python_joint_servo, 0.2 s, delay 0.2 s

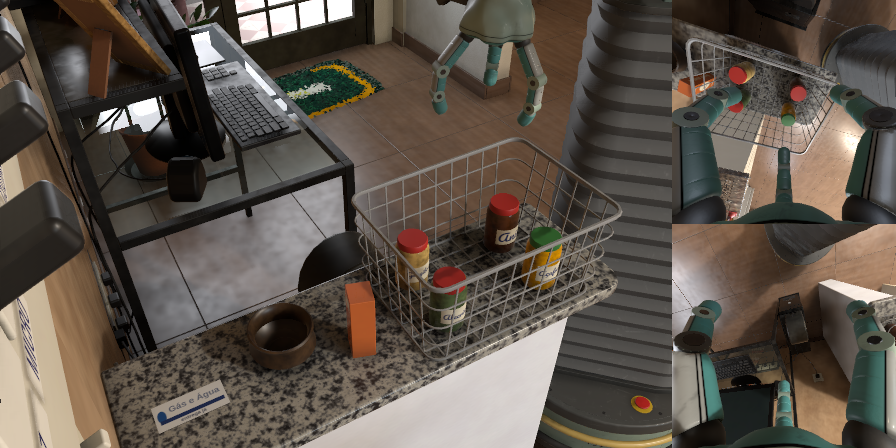R joints 100 5 -80 104 -119 121 150, 378 61 277, 0 0 -100, 0 100 0, 142, tips 0 -82 147, 71 41 147, -71 41 147. L joints 9 103 0 120 -113 109 -95, 330 474 262, 5 3 -100, 3 -100 -3, 107, tips 0 64 147, 52 -30 147, -52 -30 147. Torso joints 476. Camera 264 1239 683, 27 -72 -64, -95 -31 -5
right.servo_j([1.746, 0.081, -1.394, 1.821, -2.076, 2.112, 2.619])
right.gripper.move(0.142)
right.move_thumb(0.000, -0.082, 0.147)
right.move_index(0.071, 0.041, 0.147)
right.move_middle(-0.071, 0.041, 0.147)
left.servo_j([0.154, 1.792, 0.001, 2.088, -1.968, 1.909, -1.658])
left.gripper.move(0.107)
left.move_thumb(0.000, 0.064, 0.147)
left.move_index(0.052, -0.030, 0.147)
left.move_middle(-0.052, -0.030, 0.147)
torso.move(0.476)

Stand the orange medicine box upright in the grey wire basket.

right.servo_j([1.746, 0.082, -1.394, 1.822, -2.076, 2.112, 2.619])
left.servo_j([0.057, 1.780, 0.012, 1.771, -2.038, 1.798, -1.865])
left.gripper.move(0.078)
left.move_thumb(0.000, 0.053, 0.147)
left.move_index(0.037, -0.022, 0.147)
left.move_middle(-0.037, -0.021, 0.147)
